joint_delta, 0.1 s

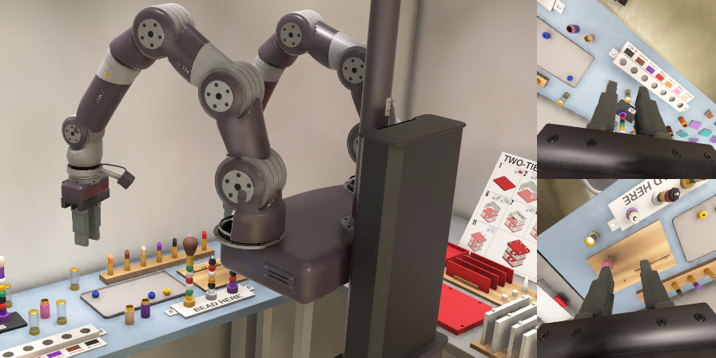R joints -12 16 43 97 2 24 37, 394 -113 180, 0 1 -100, 44 90 1, 37. L joints 20 16 28 102 0 33 -1, 395 311 242, -1 -1 -100, -34 94 0, 26. Torso joints 809. Base. Camera -882 1168 902, 64 -69 -33, -72 -69 5

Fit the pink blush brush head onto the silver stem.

R574536516482491463459500 L499501500499499500501500
